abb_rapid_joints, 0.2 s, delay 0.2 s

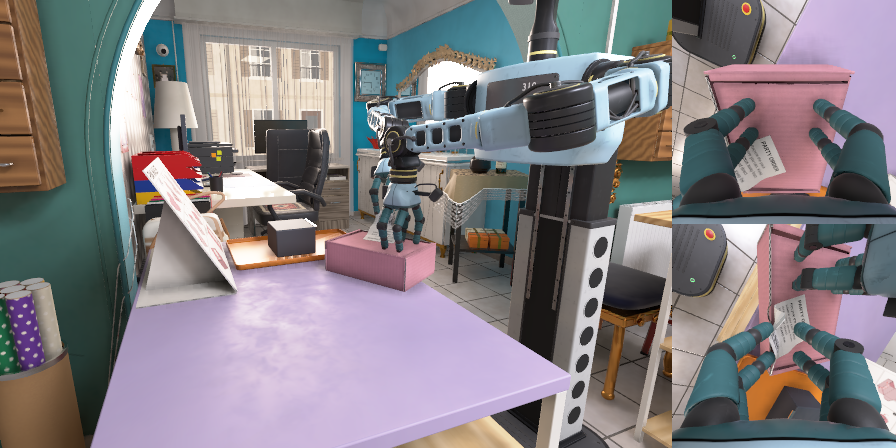R joints 86 70 -103 138 66 -55 42, 384 -139 936, 28 34 -90, 79 45 42, 20, tips 19 -18 131, 19 18 131, -19 18 131, -19 -18 131. L joints 78 13 -94 92 78 -84 -74, 418 -25 889, 0 0 -100, 90 44 0, 60, tips 19 38 130, 19 -38 131, -19 -38 131, -19 38 131. Torso joints 721. Base. Camera 908 674 1130, -41 -88 -23, -90 43 -1
T_ROB_R: MoveAbsJ [85.7,69.8,-102.9,138.2,65.7,-55.3,42.5], vmax, fine, tool0;
T_ROB_R: g_MoveTo 20.1;
T_ROB_R: Set_thumb [19.0,-18.4,131.4];
T_ROB_R: Set_index [18.6,17.9,131.1];
T_ROB_R: Set_middle [-18.6,18.0,131.1];
T_ROB_R: Set_ring [-18.6,-18.3,131.1];
T_ROB_L: MoveAbsJ [77.8,12.6,-94.0,91.8,77.5,-83.9,-73.6], vmax, fine, tool0;
T_ROB_L: g_MoveTo 59.6;
T_ROB_L: Set_thumb [18.6,37.9,130.4];
T_ROB_L: Set_index [18.6,-37.8,131.3];
T_ROB_L: Set_middle [-18.6,-38.0,130.8];
T_ROB_L: Set_ring [-18.6,37.8,131.0];
Set_torso [720.7];
Set_base [0.0,0.0,0.0];

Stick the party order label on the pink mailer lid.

T_ROB_R: MoveAbsJ [85.6,69.4,-102.9,138.0,65.6,-55.4,42.8], vmax, fine, tool0;
T_ROB_R: g_MoveTo 20.6;
T_ROB_R: Set_thumb [18.9,-18.8,131.4];
T_ROB_R: Set_index [18.6,17.8,131.3];
T_ROB_R: Set_middle [-18.6,18.1,131.1];
T_ROB_R: Set_ring [-18.6,-18.4,131.0];
T_ROB_L: MoveAbsJ [77.7,12.6,-94.0,91.7,77.6,-83.9,-73.8], vmax, fine, tool0;
T_ROB_L: g_MoveTo 60.1;
T_ROB_L: Set_thumb [18.6,37.9,131.5];
T_ROB_L: Set_index [18.6,-38.2,131.3];
T_ROB_L: Set_middle [-18.6,-38.4,130.8];
T_ROB_L: Set_ring [-18.6,38.2,131.0];
Set_base [0.2,0.0,0.0];
